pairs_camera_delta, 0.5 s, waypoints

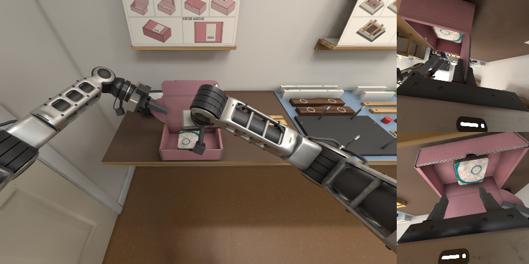R 4 -14 506, -8 21 98, -99 7 -9, 73. L -124 -81 552, 82 38 43, -1 -74 68, 3. Base. Head 0 47. Camera 480, 0 -68 -73

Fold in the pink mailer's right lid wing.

R: position x=+108 y=-23 z=-12 rotation rx=+7.9 ry=-32.0 rz=-22.0 grip=-53 | L: position x=+0 y=+0 z=+0 rotation rx=+0.0 ry=+0.0 rz=+0.1 grip=-2 | base forward=+0 left=+0 turn_left=+0.0 | head pan=-0.1 tilt=+0.0
